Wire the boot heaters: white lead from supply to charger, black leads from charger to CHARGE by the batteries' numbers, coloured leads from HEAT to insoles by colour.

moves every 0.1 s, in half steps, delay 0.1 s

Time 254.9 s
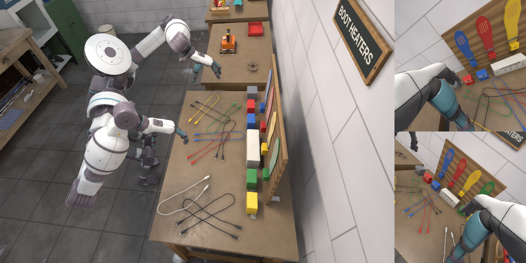C551 R447693392500600501599500511119t521486652i530630654m506630655e350715341 L490696503499600500401499487119t522514652i530370654m506370654e435667609

hold
Ri499500500m500498500
Ri497500500m500476498
Ri494500500m501446482
Ri493500499m502433454
Rm502450448
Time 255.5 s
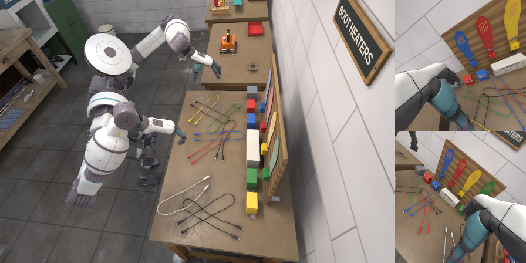C551 R446693392500600501599500511103t521486652i526629653m506590646e350715341 L490696503499600499401499487119t522514652i530370654m506370654e435667609

Rm502477462
Rm501494484
Rm501498492
Rm500500494
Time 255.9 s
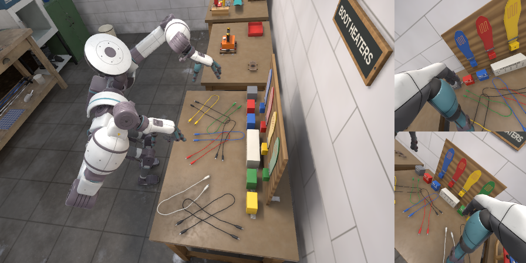C551 R446693392500600501599500511083t521486652i522625654m508554599e350715341 L490696503499600499401499487119t522514652i530370654m506370654e435667609

Li499500500m500502500
Li497500500m500524498
Li494500500m500553482
Li493500499m502567454
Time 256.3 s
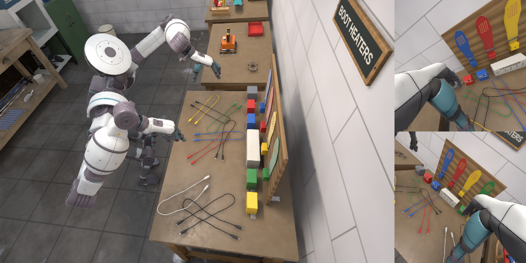C551 R446693392500600501599500511083t521486652i522625654m508555593e350715341 L490696503499600499401499487116t522514652i528370653m506384654e435667609

Lm503550448
Lm502523462
Lm501506484
Lm500502492
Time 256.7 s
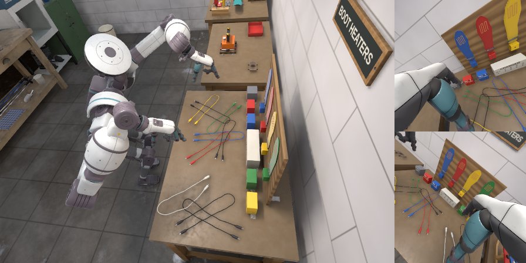C551 R446693392500600501599500511083t521486652i522625654m508555593e350715341 L490696503499600499401499487084t522514652i522374654m508445600e435667609

Lm500501494
R500496500 L500496500e505508498
R498486499e511498500 L498484499m500500498e516520494
R498472499e517490501 L498470499e520522489
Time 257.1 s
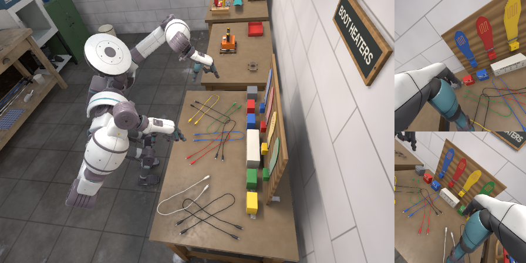C551 R446692392500600501599500511083t521486652i522625654m508555593e350715341 L490695503499600499401499487083t522514652i522374654m508446593e435668608

R499458502e520478500 L498458499e519514487
R499450502500500500500e520468500 L498450499e516506483
R499438502e522458501 L500438500501500498500e513496480
R500446500e515460500 L500446500e510490483
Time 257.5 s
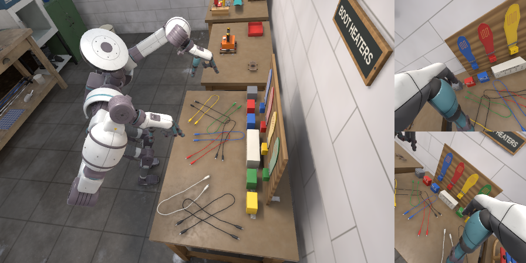C551 R446683392501600501599499511083t521486652i522625654m508555593e354711341 L490685503500600499401499487083t522514652i522374654m508446593e439671606

R500454500e506460501 L500454500e506484487
R500454500e504458500 L500454500e505480489
R500454500e504458500 L500452500e503480488
R500456500e503462499 L500456500e503482488
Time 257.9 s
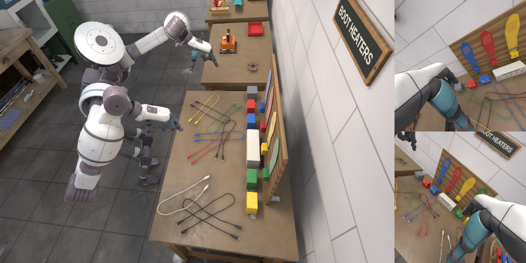C551 R446672392501600501599499511083t521486652i522625654m508555593e356702342 L490675503500600500401500487083t522514652i522374654m508446593e440668603

R500464500e502466501 L500464500e502484490
R500468500e500470500 L501468498e501484492
R500470500e500472500 L500470500e503484493
R500462500e500464500 L500464500e502484490
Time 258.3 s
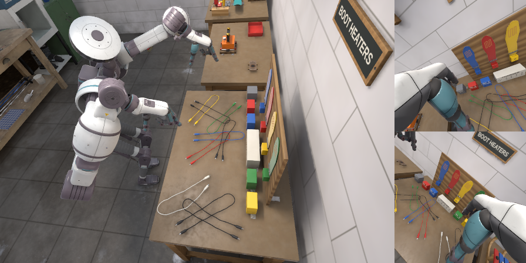C551 R446665392501600501599499511083t521486652i522625654m508555593e357695342 L490667503500600500401500487083t522514652i522374654m508446593e441664601

R502454501e500458500 L500456500e502482486
R502462501e500462500 L500464500e505488485
R502470501e500468500 L500470500e504498482
R503476499e500474500 L503476499e503504484
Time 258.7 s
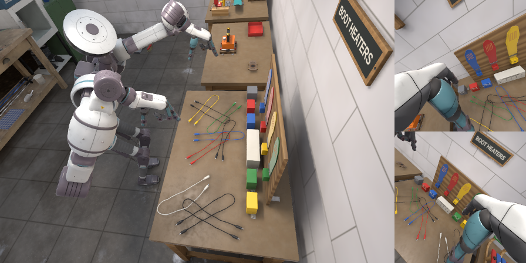C551 R446657392501600501599499511083t521486652i522625654m508555593e357687342 L490659503500600500401500487083t522514652i522374654m508446593e441661598

R503488499e500484500 L504490500499500502500e501504487
Re502496501 Le501504494
R502502501
hold
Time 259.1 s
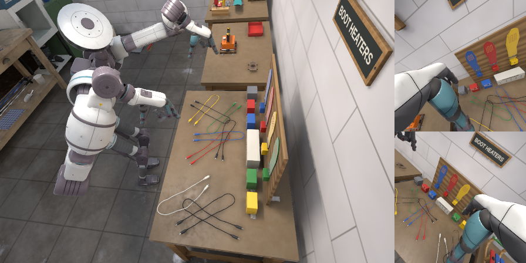C551 R446655392500600501599499511083t521486652i522625654m508555593e357683342 L490657503499600499401499488083t522514652i522374654m508446593e442661596

R500494500
L498498499
R500500500
R505506502502502501500
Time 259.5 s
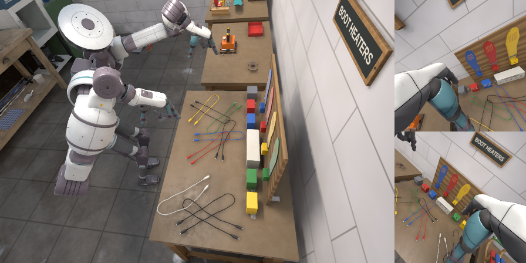C551 R447655392501600501599499511083t521486652i522625654m508555593e358683342 L490658503499600500401499488083t522514652i522374654m508446593e442662596

R515518505504504502500
R526532505504506500500
R536546507507510499500e505526502
R544558513509512500500e505530502
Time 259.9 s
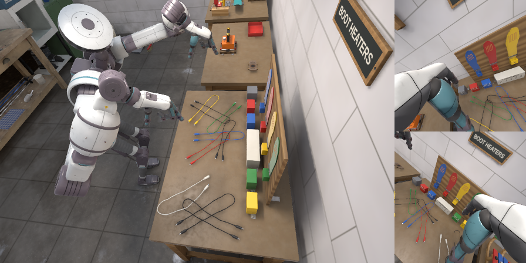C551 R450660393500600503600500508083t521486652i522625654m508555593e357684342 L490658503499600500401499488083t522514652i522374654m508446593e442662596

R551568518511512500500e507534503
R555580524512514499500e506536505
R557592530513514499500e506544505
R556594536514514498500e506544507 L500498500
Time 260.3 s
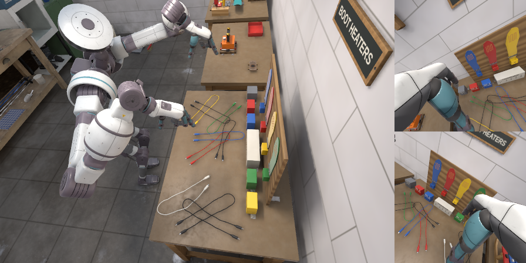C551 R461674397501599511600500498083t521486652i522625654m508555593e359691343 L490658503499600500401499488083t522514652i522374654m508446593e442662596

R556598542514512498500e508546508
R552598550514512498500e509548509
R545598555514510498500e511550509
R540590557515508496500e510548511
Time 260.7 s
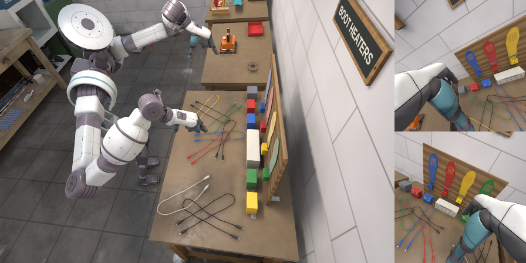C551 R472694406502598520599500490083t521486652i522625654m508555593e361698344 L490658503499600500401499488083t522514652i522374654m508446593e442662596

R533586559514506498500e510546511
R528574556512504497500e512540512
R520564553512502497500e510536511
R515554546510502498500e510534511
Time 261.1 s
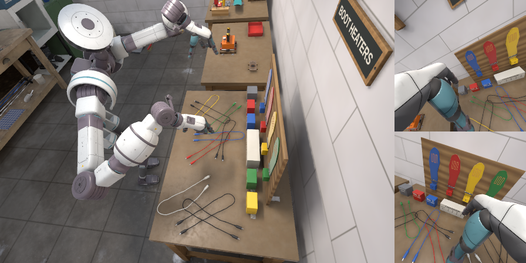C551 R479710418504596529599500486083t521486652i522625654m508555593e363706346 L490657503499600500401499488083t522514652i522374654m508446593e442662596

R511538535507502499500e508524508
R506524525505500498500e504516506
R503512512
hold
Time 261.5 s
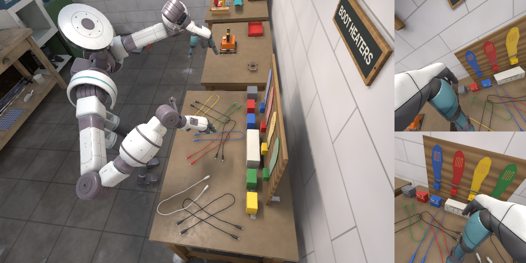C551 R481718425505594533599500486083t521486652i522625654m508555593e365710347 L490658503499600500401499488083t522514652i522374654m508446593e442662596

hold
R500500500
hold
B500502497
B501507489
B503515477
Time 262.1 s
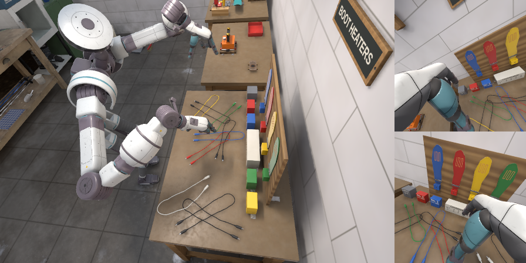C551 R481718425505594534599500485083t521486652i522625654m508555593e365711348 L490658503499600500401499488083t522514652i522374654m508446593e442662596

B505523466
B507530457
B508533453
B508533452
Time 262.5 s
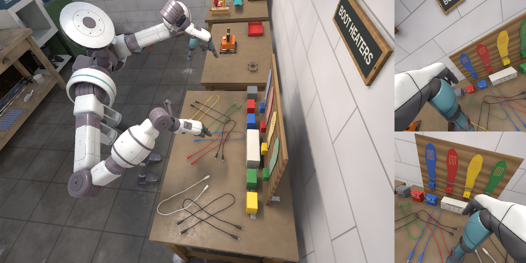C551 R474718419508594533597500477083t521486652i522625654m508555593e351711353 L490657496499600500400499496083t522514652i522374654m508446593e450662593

B507530455
B506526461
B504519471
B502511483
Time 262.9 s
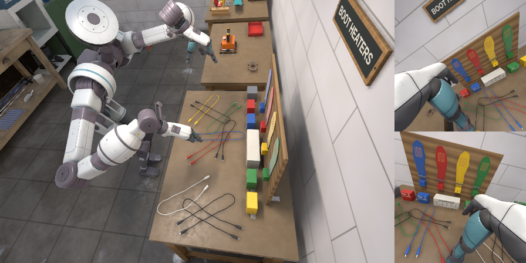C551 R463718413512594532594500465083t521486652i522625654m508555593e332711362 L488657488499600500400499509083t522514652i522374654m508446593e461662588

hold
hold
hold
hold
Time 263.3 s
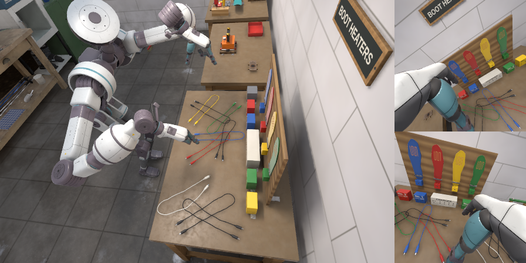C551 R460718412513594531592500462083t521486652i522625654m508555593e328711365 L488657485499600500401499512083t522514652i522374654m508446593e463662587

hold
hold
R502506496t500503501i499496501 L512510518502496501500t500497501i499503501e498492523
R503514488t500506501i499493500 L528524536500496500500t500494501i499507500e496490557
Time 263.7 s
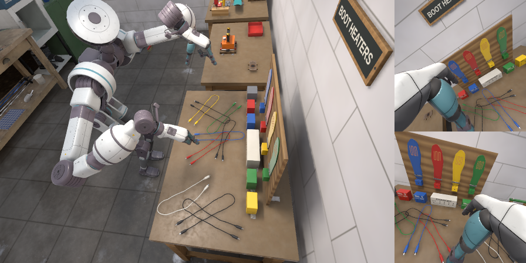C551 R460718411513594531592500462083t521486652i522625654m508555593e328711365 L488657485499600500401499512083t522514652i522374654m508446593e463662586

R506526481501504498500t500509501i500491500 L544538563493504490500t500491501i500510500e495518599
R510532478501508498500t500511500i500491499 L553548583484518477500t500489501i500510500e492562632
R509536480502512496500t500511500i500491499 L555554592480528467500t499489500i500509500e481592656
R510534478502516496500t500511500i500490500 L552550589478532462500t500489500i500510500e466600660
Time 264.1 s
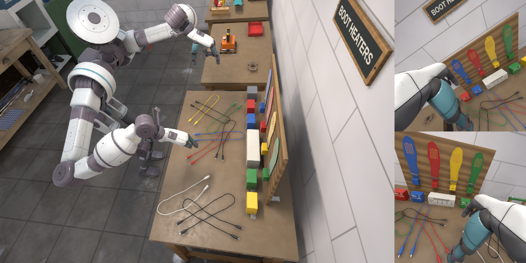C551 R461723408515594532591499460069t522496653i522615655m508555593e327715366 L495664495506600496401507515069t522504653i522385655m508446593e462666604

R506536476502518495500t500511500i500490496 L549546581479534460500t500489500i500511496e451604658
R508536473502518495500t500510499i501489490 L547546576481536459500t500490499i501510491e438602650
R507538475502518495500t500510494i502490485 L545548575483534460500t500490494i502509486e427598640
R508536477501518494500t502511487i503491485 L547546576484532458500t502489487i503509484e417588632
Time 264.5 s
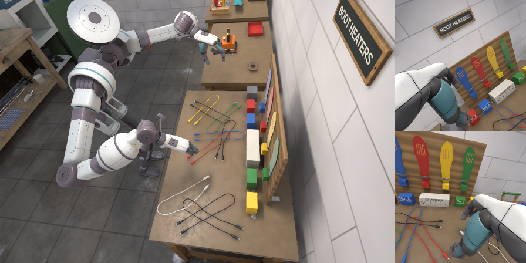C551 R463730403522592532586497449048t522509653i522601650m508555593e324723369 L507674512530593478414536535048t522491653i522399651m508446593e453686635

R507538479501518494500t502511481i502491490 L547550576486530459500t502490482i502509489
R509534480501518494500i502491496 L548550574488530458500t502493486i502509495
R510536478500518496500t500507492i501490499 L550548570491528457500t500493492i501510499
R510538478500518496500t500508498i501495500 L552550569491528457500t500492497i501505500
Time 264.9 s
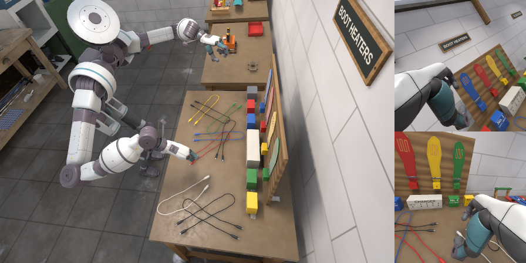C551 R465736398530591530579494439028t524523635i525588635m508555593e322731373 L517683526549578462437562547029t524478636i525411635m508446593e437701659

R510540478501518494500t500510500i500495500 L552550569494528456500t500490499i500505500
R509538480501518494500i500497500 L554550570497526453500i500503500
R508540482501518494500t500502500 L553550567500524452500t500497500
R508538482501518494500t500501500 L556550566500524452500t500499500
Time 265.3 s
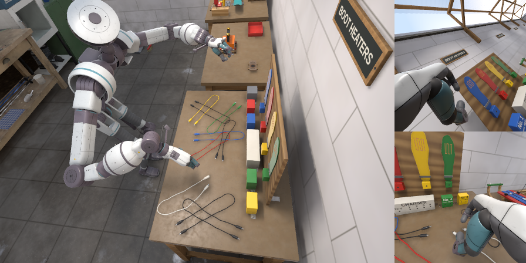C551 R467744393537589527570492429015t524533634i526581635m508554593e321739377 L528692540563559449470579554015t524468634i526418635m508446593e422706672

R508542482500516496500t500502500 L557550569502524451500t500499500i500501500e497440516
R509542480500514496500t500504500 L559550570504524451500t500497500
R510542483500512496500t501502499i501497499m500500499 L558552567506524452500t501498499i501503499m500500499
R509542484500512496500i500499500 L562550567507524450500t500499500i500501500m500499500
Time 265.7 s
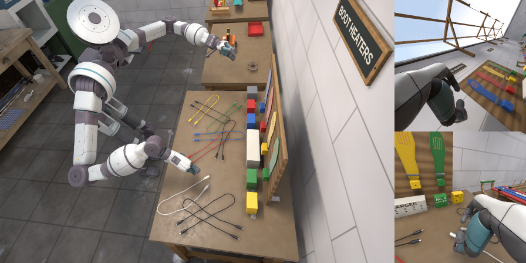C551 R469752389543587523561490422012t524535634i526580635m508554593e320746381 L539700554571536439508582557013t524466634i526420635m508446593e421696676

R509542484499510497500t500501499i500498499 L567550567509522451500t500499499i500502499m500500499
R509544484499508497500t500501500i500501500e498522519 L571552567508518453500t500499500i500499500m500500501
R510544487499506497500i500501500m500500501e497518516 L577552567508514458500i500499500
R509544491t500500501 L580550566509508465500
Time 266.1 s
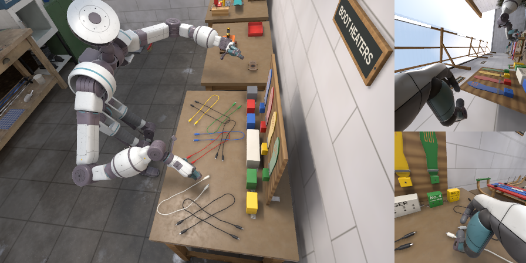C551 R472761386547586519555488418009t524537633i526579635m508554592e320752386 L552709568570515430543569557010t524464633i526421635m508446593e429700668

R507542494 L581546558508500477500
R506536496 L578536546504490491500
R505526498 L565522527503488499500
R503516499 L543510511502488501500
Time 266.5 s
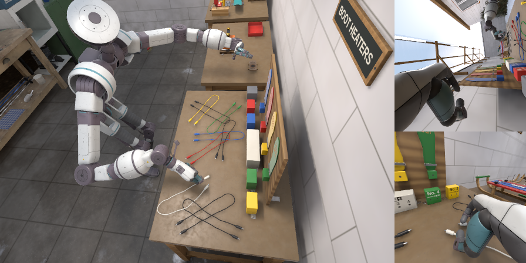C551 R473769384547586518554488417010t524536633i526580635m508554593e320755389 L567718581570506429556557560010t524464633i526420635m508446593e440705653

R501506503 L524502500
R499502502
hold
hold
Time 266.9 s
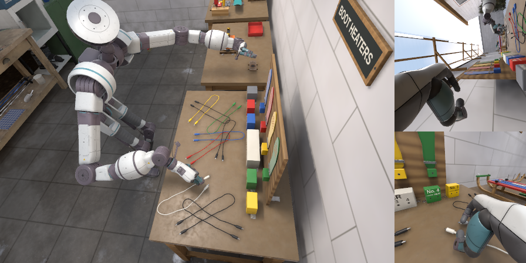C551 R474771384548586518554488417010t524536633i526580635m508554593e320756390 L573720583573506432553557563010t524464633i526420635m508446593e443706648

hold
hold
L501498498
hold
hold
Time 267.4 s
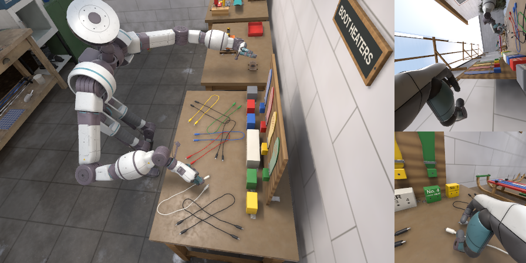C551 R474771384548586518554488417010t524536633i526580635m508554593e320756390 L573720583574506433553557563010t524464633i526420635m508446593e443706649

hold
R505504502500502500500
R513508506500504500500
R522516510500508500500
R528522510501512498500
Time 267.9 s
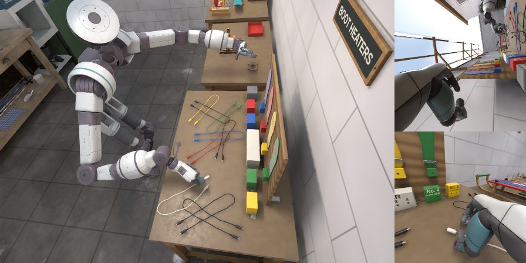C551 R475772385548586518552488416010t524536633i526580635m508554593e321758391 L573719583574506433553557563010t524464633i526420635m508446593e443705649

R528530510500510500500
R524532506500506500500
R514532502e510512511
R506532501e500508509
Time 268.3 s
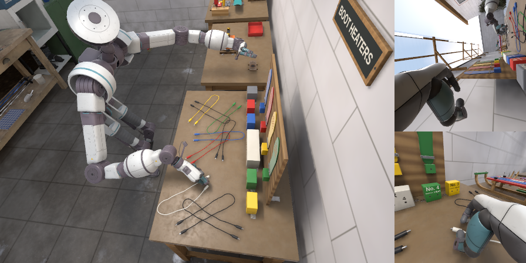C551 R481778387549586515547488413010t524536633i526580635m508554593e328763396 L574720583574506433553557563010t524464633i526420635m508446593e443705649

R502524501e498506505
R502516501
hold
hold
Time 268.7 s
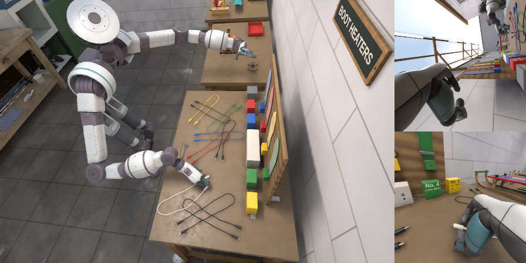C551 R481782387549586515547488413010t525537633i526580635m508554593e328765397 L573719583574506433553557563010t524464633i526420635m508446593e443706649

hold
Rt499501500i500499500
Rt499504500i500496500
hold
Ri501495500
Rt500503500i501495500
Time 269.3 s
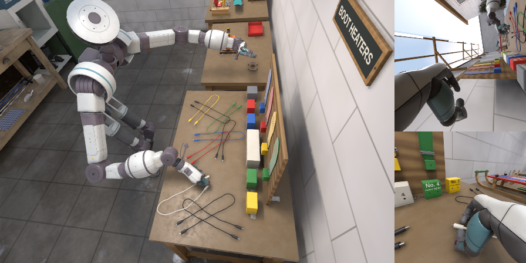C551 R481782387549586515547488413006t524539633i526577635m508554593e328765397 L573719583574506433553557563010t524464633i526420635m508446593e443706649

hold
Ri500496500
Rt499503500i500496500
Ri499500500
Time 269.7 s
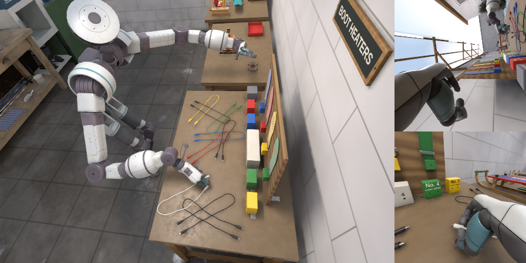C551 R481782387549586515547488413001t525541633i527572635m508554593e328765397 L573719583574506433553557563010t524464633i526420635m508446593e443706649

Rt499504500
Rt500501500i501498499m500500499
Rt500501499i501495498m500500497
Rm500500496
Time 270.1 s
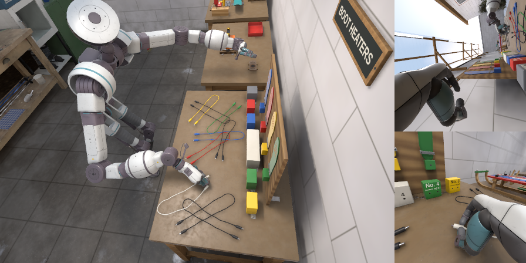C551 R481782387549586515547488413000t524544633i527572635m508554593e328765397 L573719583574506433553557563010t524464633i526420635m508446593e443706649

R500494500t500502499m500500496
R500482500t500503499i501496498m500500497
R500464500t500504499i500495499m500500497
R500456500t500505498i500495498m500500496 L500500500
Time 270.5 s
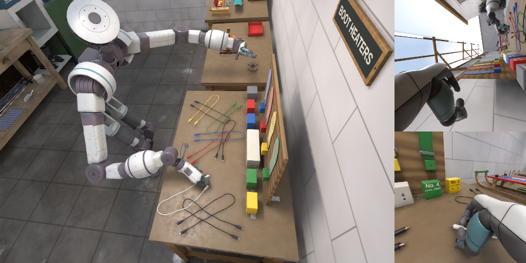C551 R481781387549586515547488413000t525543633i527570635m508555589e328765397 L573720583574506433553557563010t524464633i526420635m508446593e443706649

R500456500i501494498m500500496
R500462500t500506498m500500496
R500478500m500500496
Rt501506498i501494497m500500496
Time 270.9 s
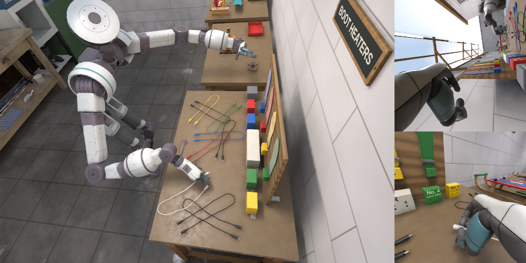C551 R481773387549586515547488413000t524543633i527569636m508555584e330762394 L573719583574506433553557563010t524464633i526420635m508446593e443706649

R500500500
Rm500501497
hold
R500496500
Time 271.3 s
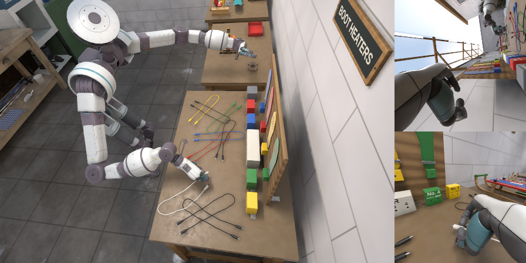C551 R481772387549586515547488413000t524543633i527570636m509555580e330762394 L573720583574506433553557563010t524464633i526420635m508446593e443706649

R500476500e505488489
R502446501e512478479
R503408499t501507497e525466469
R505382502t501506498e537460466
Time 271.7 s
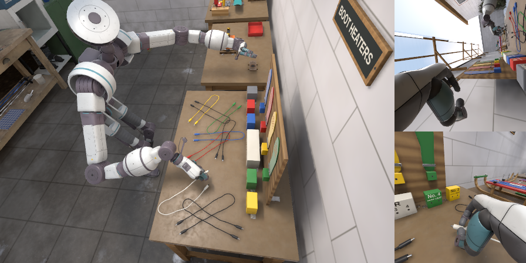C551 R481767387549586515547488413000t524543633i527570636m508556578e331760392 L574719583574506433553557563010t524464633i526420635m508446593e443706649

R508364508e551454464
R510364513502502501500t501506497i501493496e563452467
R513366521505506504500i501494497e580454472
R517370530506510505500t501507497i502493496e599454480
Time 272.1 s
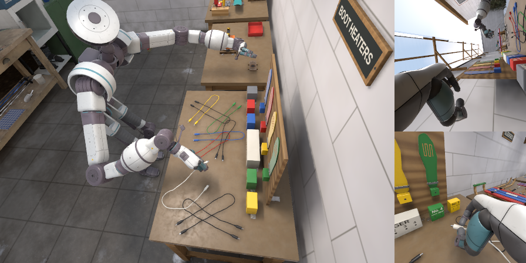C551 R482741388550586515547488412000t524543633i527570636m508556578e341751385 L573720583574506433553557563010t524464633i526420635m508446593e443706649

R522382543508512506500t501508496i502492495e611458492
R526396551510514507500t501509496i502490495
R529408563512516508500t501511495i501489494
R532420576514520508500t502512494i502488493
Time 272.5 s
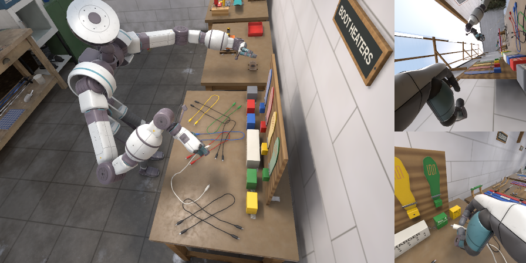C551 R486717396548586516539495408000t525543633i528570636m508556578e362743384 L573719583574506433553557563010t524464633i526420635m508446593e443706649

R533434583514520508500e632464539
R532454580512518508500t502513494e589434507
R527470571513516506500e546394466
R522476563511514505500e525372450
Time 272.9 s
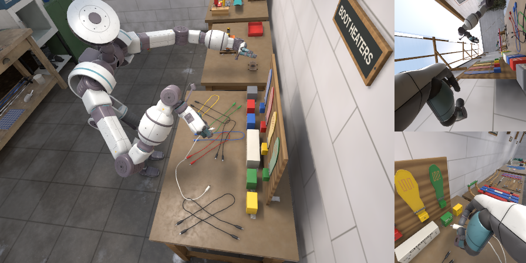C551 R492703412546587518527506404000t525543633i529569636m508556578e386734389 L574720583574507433553557563010t524464633i526420635m508446593e443706649

R522484564514514504500e526376461
R526488575514514504500e537386481
R530494586515516505500e547400499
R536498597515516505500e559406515
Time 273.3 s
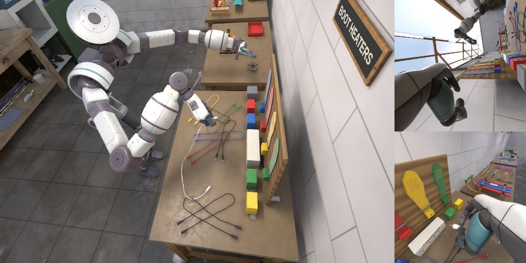C551 R497699426546587519515514402000t525544633i529570636m508556578e393710382 L573719582574506433553557563010t524464633i526420635m508446593e443706649

R539506614518518504500e571414532
R541512624518520504500e581430549
R541520628516520503500e585452564
R544526627514518502500e584472572
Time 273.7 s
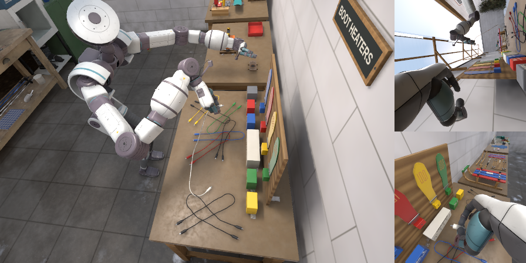C551 R505700449546586523502525403000t525544633i529570636m508556578e407692388 L573720582574506433553557563010t524464633i526420635m508446593e443706649

R542534626514516502500e581490580
R543538624513514501500e572482578
R541542624512512499500e563460574
R539548618510512498500e560472577
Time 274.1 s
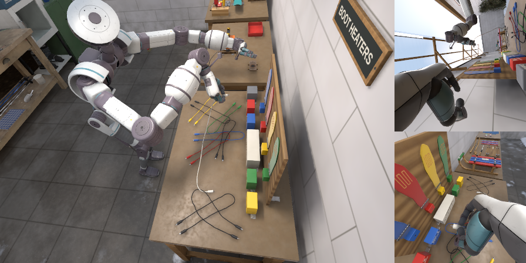C551 R514706475548584525490534406000t525544633i529570636m509556578e424688404 L574720583574506433553557563010t524464633i526420635m508446593e443706649

R538552616509510500500e558504585
R540560616508508501500e555530592
R543562615507506499500e551532597
R541570610505506498500e543536596
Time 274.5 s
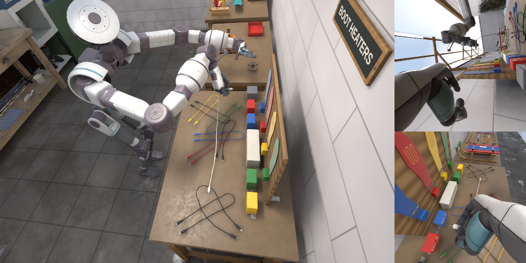C551 R522717499550583526482539410000t525544633i529570636m508556578e436686422 L573720583574506433553557563010t524464633i526420635m508446593e443706649

R539574605505504498500e537544598
R539576603e530554599
R539584599
R540592592501500498500
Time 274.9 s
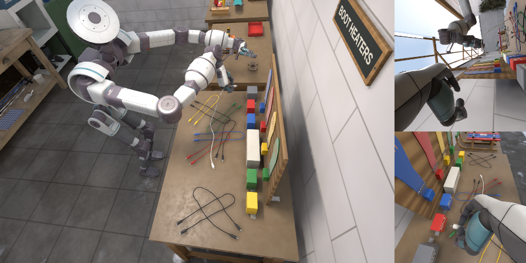C551 R531731521551582527480542412000t525544633i529570636m508556578e444695442 L573719583574506433553557563010t524464633i526420635m508446593e443705649

R541598584
R539606574
R538612563
R536612547
